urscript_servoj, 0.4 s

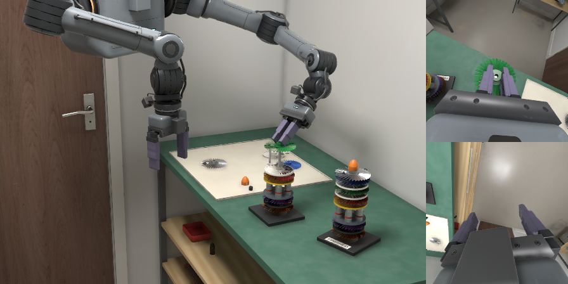R joints 103 47 -116 107 -71 3 149, 464 -266 309, 0 0 -100, 0 -100 0, 94. L joints 64 43 -78 72 -66 31 -164, 518 170 256, -14 -74 -66, -98 19 0, 19. Torso joints 731. Base. Camera 1518 -1387 893, -59 73 -33, 78 63 0
servoj([1.7920, 0.8154, -2.0330, 1.8667, -1.2415, 0.0588, 2.5973]) # right
rq_move(0) # right
servoj([1.1207, 0.7504, -1.3625, 1.2584, -1.1434, 0.5450, -2.8609]) # left
rq_move(202) # left
set_torso([0.731])
set_base([0.000, 0.000, 0.0000])

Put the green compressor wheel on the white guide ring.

servoj([1.1238, 0.7412, -1.3733, 1.2708, -1.1406, 0.4950, -2.8421]) # left
rq_move(255) # left
set_base([0.000, 0.000, 0.0003])
